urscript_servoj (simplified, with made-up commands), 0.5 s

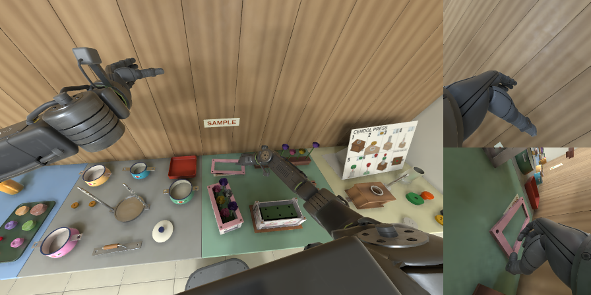R joints 24 31 -28 64 74 -43 -95, 579 -265 29, 45 -13 -88, 28 96 0, 16, tips 14 20 90, 14 60 92, 5 37 63, -8 34 56, -18 33 50. L joints 88 45 -72 132 15 -78 165, 539 63 591, 67 -74 -4, -74 -67 1, 81, tips 13 10 103, 18 -89 104, 3 -90 105, -11 -90 102, -24 -88 86. Torso joints 857. Base. Camera 131 -20 725, 65 -17 -75, -25 -97 0
right: servoj([0.4136, 0.5434, -0.4827, 1.1140, 1.2948, -0.7564, -1.6568])
right: rq_move(205)
right: set_thumb([0.014, 0.020, 0.090])
right: set_index([0.014, 0.060, 0.092])
right: set_middle([0.005, 0.037, 0.063])
right: set_ring([-0.008, 0.034, 0.056])
right: set_little([-0.018, 0.033, 0.050])
left: servoj([1.5361, 0.7912, -1.2621, 2.3079, 0.2551, -1.3601, 2.8874])
left: rq_move(0)
left: set_thumb([0.013, 0.010, 0.103])
left: set_index([0.018, -0.089, 0.104])
left: set_middle([0.003, -0.090, 0.105])
left: set_ring([-0.011, -0.090, 0.102])
left: set_little([-0.024, -0.088, 0.086])
set_torso([0.857])
set_base([0.000, 0.000, 0.0000])

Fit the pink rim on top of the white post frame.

right: servoj([0.4212, 0.5218, -0.4801, 1.0633, 1.3110, -0.7423, -1.7038])
right: rq_move(204)
right: set_middle([0.006, 0.037, 0.062])
right: set_ring([-0.008, 0.034, 0.055])
left: servoj([1.5357, 0.7914, -1.2622, 2.3074, 0.2547, -1.3587, 2.8874])
